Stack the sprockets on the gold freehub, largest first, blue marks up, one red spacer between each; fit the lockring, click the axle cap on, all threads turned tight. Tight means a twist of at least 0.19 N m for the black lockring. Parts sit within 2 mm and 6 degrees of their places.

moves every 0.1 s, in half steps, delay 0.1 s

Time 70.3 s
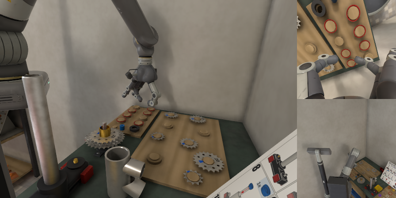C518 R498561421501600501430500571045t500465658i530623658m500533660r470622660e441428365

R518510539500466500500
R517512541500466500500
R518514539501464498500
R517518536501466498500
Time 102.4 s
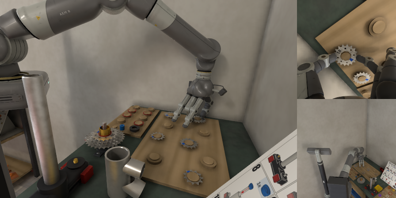C518 R557573410500600500420500440055t500460665i530617663m500538668r470617663e467461393

R496500498m500494498
R496496500t500505499i500498501m500493498
R498492499t500505498i500497502m500492497r500495503
R495482497t500506498i500495503m500491497r500493504
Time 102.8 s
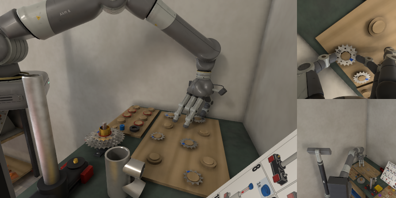C518 R557572410500600500420500440054t500460665i530613667m500537668r470610668e467461393

R486468492t500507498i500493505m500490497r500492505
R466462482i500492505m500489497r500492504e486468488
R443466467r500493504e472446481
R423474457e462436478
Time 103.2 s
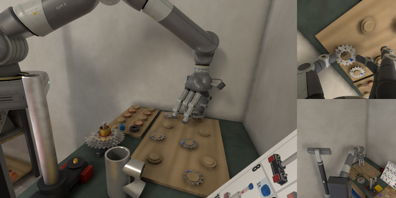C518 R552566407500600500420500440054t500460665i530605672m500537668r470601673e464454392

R413478451i500497502r500495502e456436477
R409480449499502502500e453440477
R409480449499506502500
R409482449499508502500
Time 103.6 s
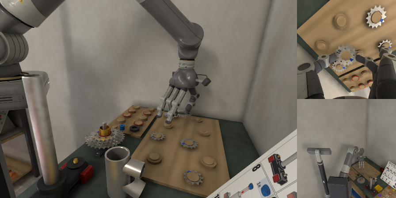C518 R534561397501600500419501441054t500460665i530602674m500537668r470595676e452437386

R409482449499510502500i500501499
R410482448499512502500
R409482449501514503500i500500499
R409482449501514503500i500498501
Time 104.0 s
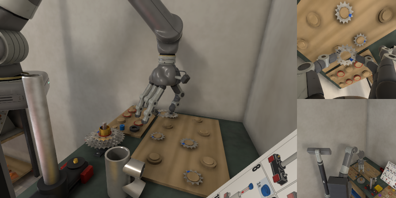C518 R514556386501600500415501448054t500460665i530602673m500537668r470595676e438424382

R410482448499514502500i500496502e447468481
R410482448499512502500i500495502
R409482449499512502500
R409484449499514502500
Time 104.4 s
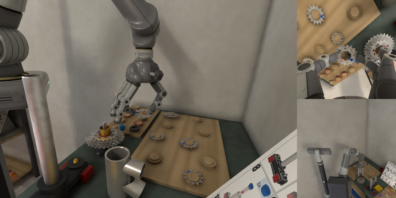C518 R494552374501600500410501457054t500460665i530597675m500537668r470595676e422415377

R409486449499514502500i500498501
R412490449501512503500
R417496451501512503500
R434510463499512502500
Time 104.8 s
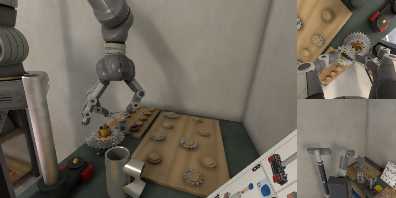C518 R474549363500600500406500467054t500460665i530595676m500537668r470595676e406409376

R460532477499512502500
R482540488499510502500
R492536494
R496522498
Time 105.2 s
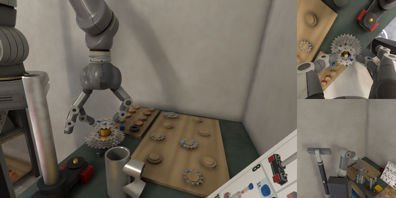C518 R467556359500600500403500474054t500460665i530594676m500537668r470595676e404409374

hold
hold
hold
R498502499
hold
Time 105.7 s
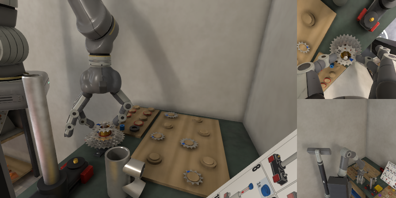C518 R467557359500600500403500474054t500460665i530594676m500537668r470595676e407409374

hold
R498502499
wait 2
R500502496509500500500
R499502493517500502500
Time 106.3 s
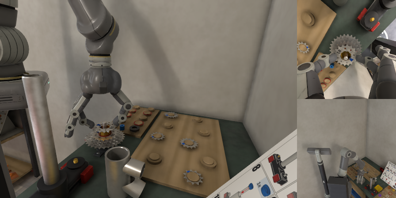C518 R467558359499600501403500474054t500460665i530594676m500537668r470595676e407410374

R499504493514500503500
R498506499
R495506504498500499500
R495504504494500499500
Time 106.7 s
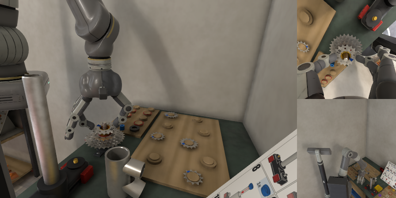C518 R467559359498600508403500474054t500460665i530594677m500537668r470595676e410410371

R496502503492500498500
R497502501490500497500
R497502501490500497500
hold
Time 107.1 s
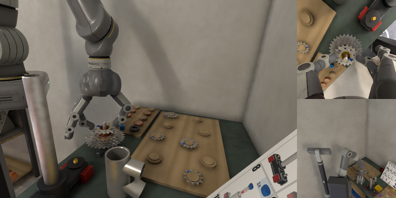C518 R467559359500600502403500474054t500460665i530594676m500537668r470595676e409410373

R498502499498500499500
hold
hold
R498508499
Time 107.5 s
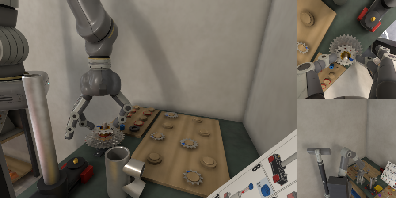C518 R467559359500600500403500474054t500460665i530594677m500537668r470595676e408410374

R498516499
R498518499
R498516499
R498512499
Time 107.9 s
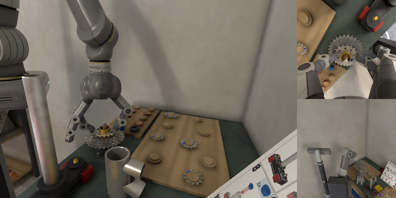C518 R467562359500600500403500474054t500460665i530594677m500537668r470595676e411411374

Rm500490497
Rt500505500i500508496m500493499r500507497
R498498499t500499503i500519490m500500502r500517491
R498496499t500496504i500521487m500505504r500522487
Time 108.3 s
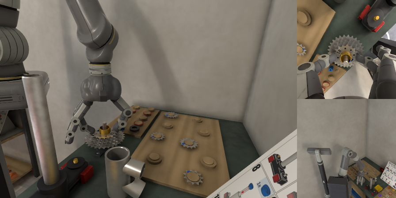C518 R467563359500600500403500474054t500460666i530599674m500537668r470599674e412411374

R500494500i500516489m500507505
R500492500t500497502r500514489
R500492500i500508494m500502501
R501480498i500506495r500506495
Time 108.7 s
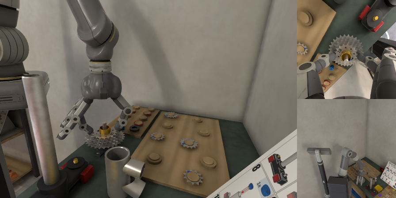C518 R467561359500600500403500474065t500456670i530615665m500544673r470621660e411411374

R500466500t500502498i500508493m500496494
R505452512t500506491i500506495m500490487
R517448527500502500500t500505492m500496493
R535472553m500497493
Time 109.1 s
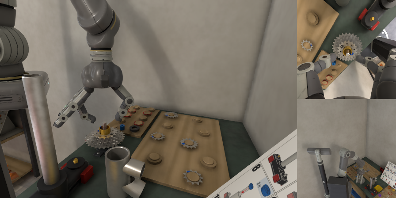C518 R468552361501600500403501474053t500460666i530624657m500536664r470625657e404409375

R549506574t500501497m500498497
R554530581t500500498
R553540580500502500500t500501497e581526518
R550544576t500502498
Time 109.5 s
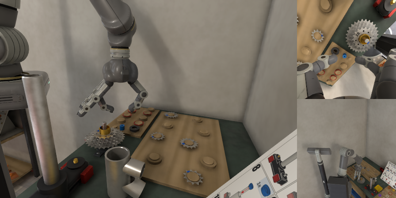C518 R479554377500600499403500475048t500462660i530624658m500534660r470625657e410410379

R547546573t500500502m500498499
R542544565t500501503i500499501m500494498r500498502
R535542553t500500501i500501499m500499500r500499500e562536542
R522540532t500502498m500502501e548532541
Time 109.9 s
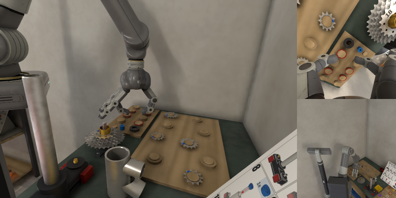C518 R490563393499600499403499476044t500463660i530623658m500530659r470624658e425416384

R509536516m500503501r500502498e539526534
R501522503503502499500i500502498e525518520
R498508499e514510508
Rr500505496
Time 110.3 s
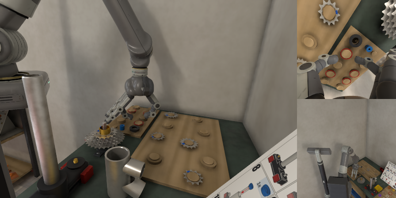C518 R492570396499600500403499477045t500465658i530623659m500533660r470622660e431421391

hold
R498502499r500502498
R496514498
R496524498e522518523
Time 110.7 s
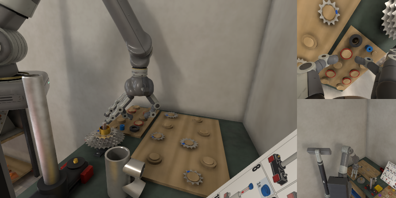C518 R492570396500600500403500477045t500465658i530623659m500533660r470625657e431421391

R496524498e522520527
R498518499e518516521
R498512499e514512516
Re510510515
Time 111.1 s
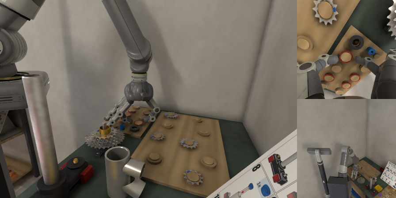C518 R492574396500600500403500477045t500465658i530623659m500533660r470625657e434423394

hold
hold
Rt500506500i500502498m500496500
Rt500507500m500490500
Rm500495500
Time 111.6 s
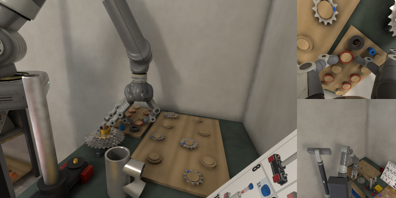C518 R492575396500600500403500477043t500466658i530623659m500532660r470625657e434424395

Rt500504500m500495500
Rt500499500m500499500
Rt500499499i500501499m500496499r500497502
Ri500499501r500494505
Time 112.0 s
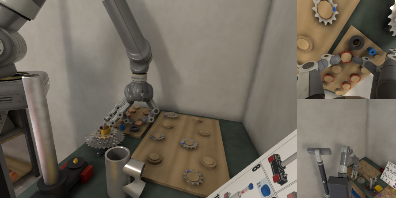C518 R492575396500600500403500477032t500471658i530622660m500526661r470625657e434424395

R498500499t500501499i500497502m500496498r500493506
R498498499i500497502r500494505
R498494499i500498502r500492506
R496488498i500494504m500497499
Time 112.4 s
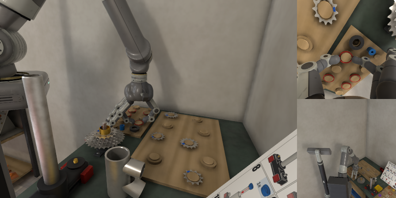C518 R492574396500600500403500477032t500470658i530618662m500525660r470618663e434423395

R495474493r500495503
R490460485i500496503
R476452465498498499500i500497502
R460450443
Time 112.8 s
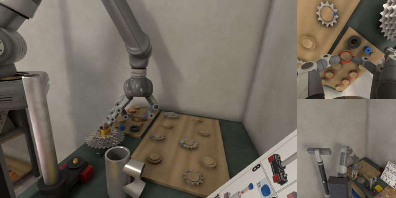C518 R491569394500600500403500477032t500470658i530613666m500525660r470611667e429420394

R450452428
R446454422
R446458419
R446462419499498502500
